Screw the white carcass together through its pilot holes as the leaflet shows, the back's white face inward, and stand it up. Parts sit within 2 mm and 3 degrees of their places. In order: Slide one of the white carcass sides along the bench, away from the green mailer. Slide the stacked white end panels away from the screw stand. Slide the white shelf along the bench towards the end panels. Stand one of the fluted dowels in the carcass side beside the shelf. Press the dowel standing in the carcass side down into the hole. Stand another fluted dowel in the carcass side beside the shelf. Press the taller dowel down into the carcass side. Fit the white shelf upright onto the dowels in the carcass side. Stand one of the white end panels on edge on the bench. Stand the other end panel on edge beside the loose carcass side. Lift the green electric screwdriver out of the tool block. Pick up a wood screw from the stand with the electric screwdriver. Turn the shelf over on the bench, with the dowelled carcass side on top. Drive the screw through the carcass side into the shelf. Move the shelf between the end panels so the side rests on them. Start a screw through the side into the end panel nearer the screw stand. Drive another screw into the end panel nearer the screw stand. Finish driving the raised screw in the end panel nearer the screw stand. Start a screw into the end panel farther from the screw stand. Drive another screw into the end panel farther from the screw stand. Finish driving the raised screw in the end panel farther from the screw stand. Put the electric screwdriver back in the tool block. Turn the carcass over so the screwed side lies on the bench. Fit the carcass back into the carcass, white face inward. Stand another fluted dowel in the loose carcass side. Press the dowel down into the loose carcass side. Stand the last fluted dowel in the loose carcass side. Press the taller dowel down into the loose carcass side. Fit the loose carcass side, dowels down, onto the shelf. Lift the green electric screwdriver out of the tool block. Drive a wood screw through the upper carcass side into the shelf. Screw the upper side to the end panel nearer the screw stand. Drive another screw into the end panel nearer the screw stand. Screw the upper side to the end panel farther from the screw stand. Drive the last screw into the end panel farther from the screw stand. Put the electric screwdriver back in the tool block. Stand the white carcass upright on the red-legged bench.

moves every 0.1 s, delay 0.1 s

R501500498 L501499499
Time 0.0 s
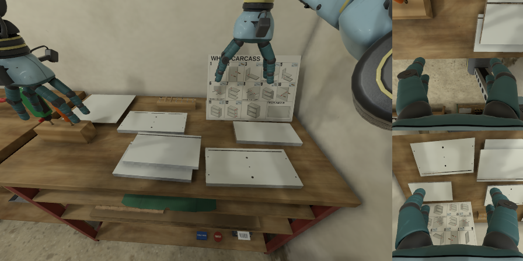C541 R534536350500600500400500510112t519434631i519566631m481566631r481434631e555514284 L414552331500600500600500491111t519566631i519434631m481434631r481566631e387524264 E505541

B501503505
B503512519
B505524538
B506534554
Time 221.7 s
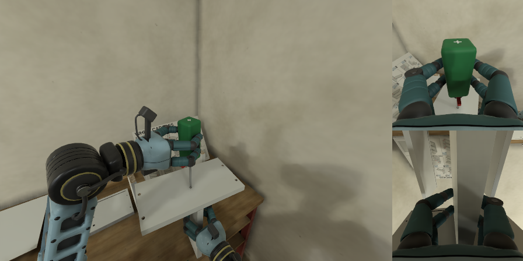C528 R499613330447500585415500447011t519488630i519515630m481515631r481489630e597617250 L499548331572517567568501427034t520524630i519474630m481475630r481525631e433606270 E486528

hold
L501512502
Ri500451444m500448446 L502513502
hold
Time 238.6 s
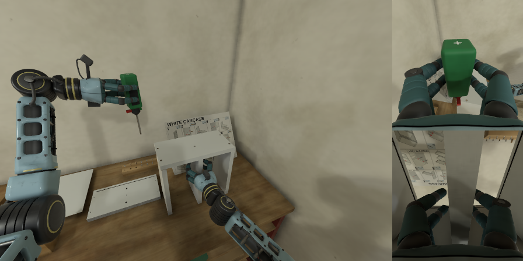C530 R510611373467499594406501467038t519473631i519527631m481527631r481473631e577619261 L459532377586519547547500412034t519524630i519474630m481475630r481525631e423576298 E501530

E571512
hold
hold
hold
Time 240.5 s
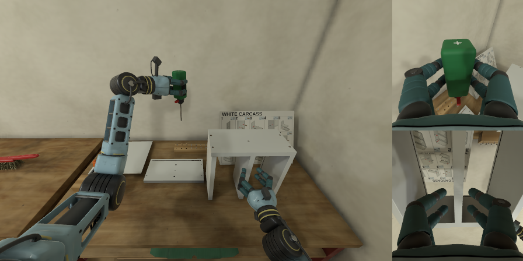C533 R554610344497499600400501497038t519473631i519527631m481527631r481473631e588620221 L485546405564521574576501434034t519524630i519474630m481475630r481525631e440589313 E518533

R501500481 L476566545502476500500i499556454m499555453r499445453e508524485
R501499487 L481569543502480500500i499556454m499555453r499445453e510519488
L485571542501484500500i499556454m499555453r499445453e511513492
L489569539501489500500i499556454m499555453r499445453e510507497
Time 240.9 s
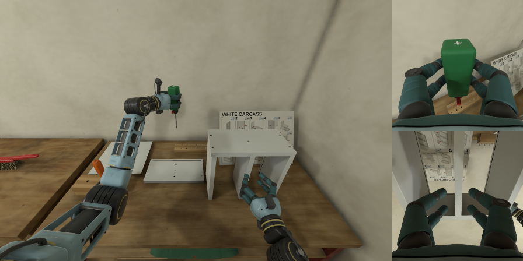C533 R554611338497499600400501497038t519473631i519527631m481527631r481473631e589620215 L477566420543519588590502455034t519524630i519474630m481475630r481525631e441597309 E518533

L492567536i499556454m499555453r499445453e508500501
L494560530i499556454m499555453r499445453
L495552523500498500500i499556454m499555453r499445453
L497541515i499556454m499555453r499445453
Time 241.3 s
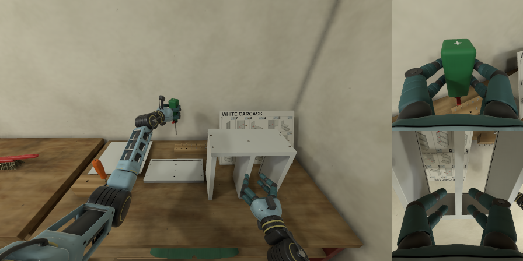C533 R554610338497499600400501497038t519473631i519527631m481527631r481473631e589620214 L474586431537518591592502462034t519524630i519474630m481475630r481525631e443598308 E518533

L498531508i499556454m499555453r499445453
L499521503i499556454m499555453r499445453
L500513500i499556454m499555453r499445453
L500507499i499556454m499555453r499445453
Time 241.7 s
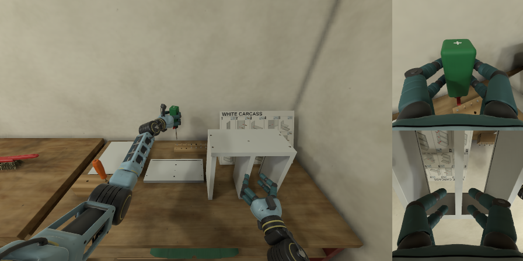C533 R554610338497499600400501497038t519473631i519527631m481527631r481473631e589620214 L473597435536518591593502463034t519524630i519474630m481475630r481525631e443597309 E518533

Li499556454m499555453r499445453
Li499556454m499555453r499445453
Li499556454m499555453r499445453
Li499556454m499555453r499445453
Li499556454m499555453r499445453
Li499556454m499555453r499445453
Li499556454m499555453r499445453
Li499556454m499555453r499445454
L501498499i499556454m499555453r499445454
Li499556454m499555453r499445453
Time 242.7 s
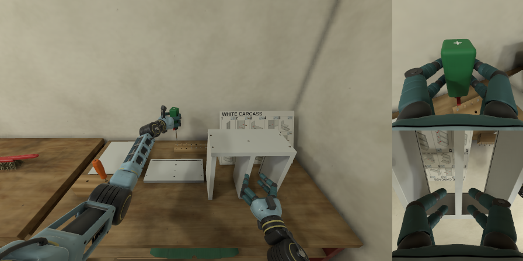C533 R554610338497499600400501497038t519473631i519527631m481527631r481473631e589620214 L473598435536519591593502463034t519524630i519474630m481475630r481525631e443597309 E518533

Li499556454m499555453r499445453
Li499556454m499555453r499445454
Li499556454m499555453r499445454
Li499556454m499555453r499445454
Li499556454m499555453r499445454
L500499497i499556454m499555453r499445454
L500503497i499556454m499555453r499445454
L499507497i499556454m499555453r499445454
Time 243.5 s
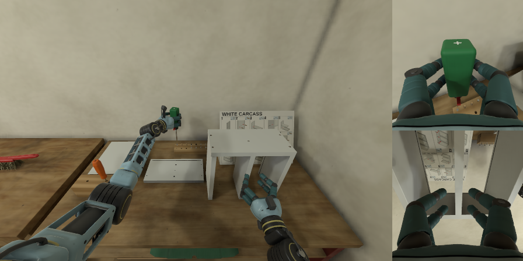C533 R554610338497499600400501497038t519473631i519527631m481527631r481473631e589620214 L474598435536519591593502463034t519524630i519474630m481475630r481525631e444597309 E518533

L499511497i499556454m499555453r499445454
L499512498i499556454m499555453r499445454
L499510498i499556454m499555453r499445454
L499507499i499556454m499555453r499445454
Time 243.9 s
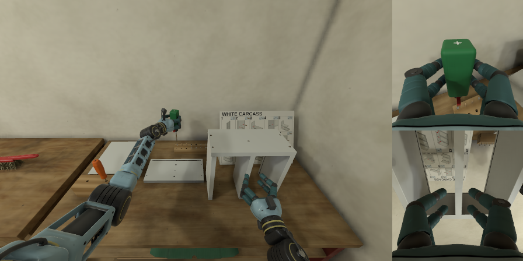C533 R554610338497499600400501497038t519473631i519527631m481527631r481473631e589620214 L473602435536519591593502463034t519524630i519474630m481475630r481525631e443597309 E518533

L499504498i499556454m499555453r499445454
L499503497i499556454m499555453r499445454
L500501496500501501500i499556454m499555453r499445454
Li499556454m499555453r499445454
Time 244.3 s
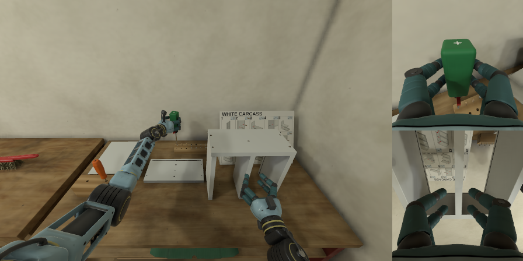C533 R554610338497499600400501497038t519473631i519527631m481527631r481473631e589620214 L473604435536519591593502463034t519524630i519474630m481475630r481525631e443597309 E518533

L502499496i499556454m499555453r499445454
L502499496500500500500i499556454m499555453r499445454
L503500497i499556454m499555453r499445454
L503500498i499556454m499555453r499445454
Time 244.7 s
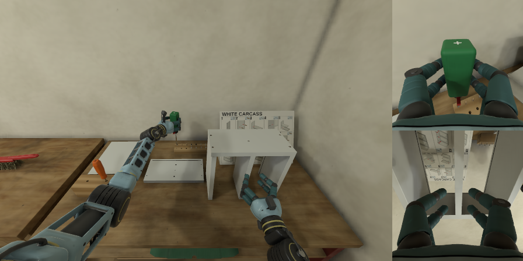C533 R554610338497499600400501497038t519473631i519527631m481527631r481473631e589620214 L473605435537519591593502462034t519524630i519474630m481475630r481525631e443598308 E518533

L502500500i499556454m499555453r499445454
L501501500i499556454m499555453r499445454
L500501500i499556454m499555453r499445454
L499502499i499556454m499555453r499445454
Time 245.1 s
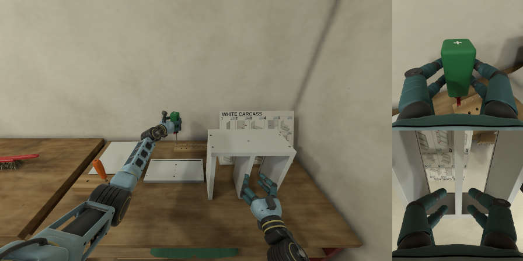C533 R554610338497498600400501497038t519473631i519527631m481527631r481473631e589620214 L473605435537519591593502462034t520524630i519474630m481475630r481525631e443597309 E518533

Li499556454m499555453r499445454
L499502498i499556454m499555453r499445454
Li499556454m499555453r499445454
Li499556454m499555453r499445454
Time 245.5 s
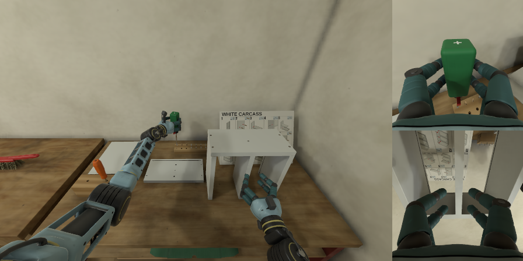C533 R554610338497498600400501497038t519473631i519527631m481527631r481473631e589620215 L473605435537519591593502462034t520524630i519474630m481475630r481525631e443597309 E518533

L500496498i499556454m499555453r499445454
L500492498i499556454m499555453r499445454
L500486498i499556454m499555453r499445454
L500480498i499556454m499555453r499445454
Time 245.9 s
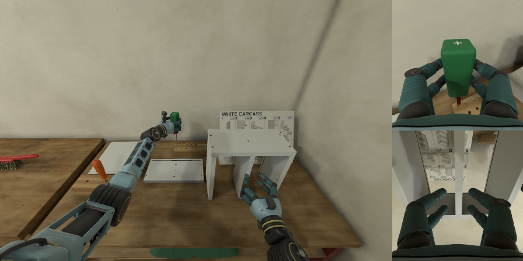C533 R554610338497499600400501497038t519473631i519527631m481527631r481473631e589620214 L473605435537519591593502462034t520524630i519474630m481475630r481525631e443597309 E518533

R500499498 L500475497i499556454m499555453r499445454
L500473497i499556454m499555453r499445454
L500473498i499556454m499555453r499445454e504495504
L500475498i499556454m499555453r499445454
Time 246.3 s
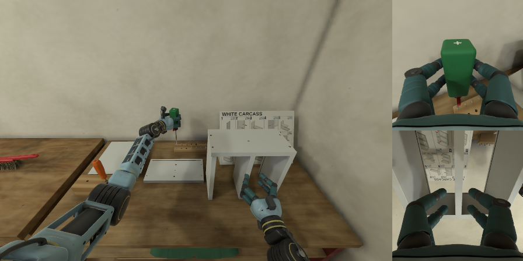C533 R554610338497499600400501497038t519473631i519527631m481527631r481473631e589620214 L473598435537519591593502462034t520524630i519474630m481475630r481525631e442597309 E518533

L501480498i499556454m499555453r499445454
L501484498i499556454m499555453r499445454
Li499556454m499555453r499445454
Li499556454m499555453r499445454
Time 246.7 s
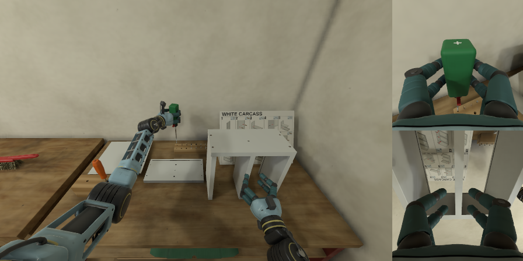C533 R554610338497499600400501497038t519473631i519527631m481527631r481473631e589620214 L473592435537519591593502462034t520524630i519474630m481475630r481525631e443596309 E518533

Li499556454m499555453r499445454
Li499556454m499555453r499445454
Li499556454m499555453r499445454
Li499556454m499555453r499445454
L500499498i499556454m499555453r499445454
L500502498i499556454m499555453r499445454
L500506498i499556454m499555453r499445454
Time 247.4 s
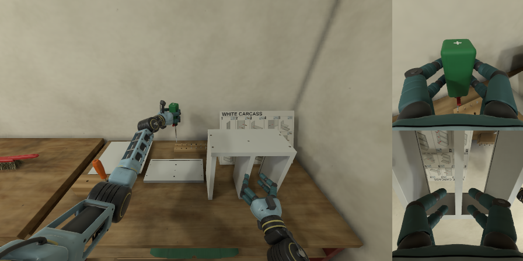C533 R554610338497499600400501497038t519473631i519527631m481527631r481473631e589620214 L473592435537519591593502462034t520524630i519474630m481475630r481525631e443596310 E518533

L500510498i499556454m499555453r499445454
L500513498i499556454m499555453r499445454
L500513498i499556454m499555453r499445454
L501511498i499556454m499555453r499445454
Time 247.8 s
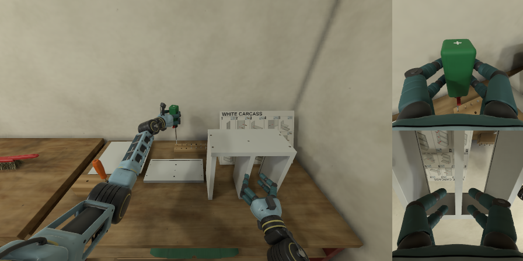C533 R554610338497499600400501497038t519473631i519527631m481527631r481473631e589620214 L473596435537519591593502462034t520524630i519474630m481475630r481525631e443596309 E518533

Li499556454m499555453r499445454
L501503497i499556454m499555453r499445454
Li499556454m499555453r499445454
Li499556454m499555453r499445454
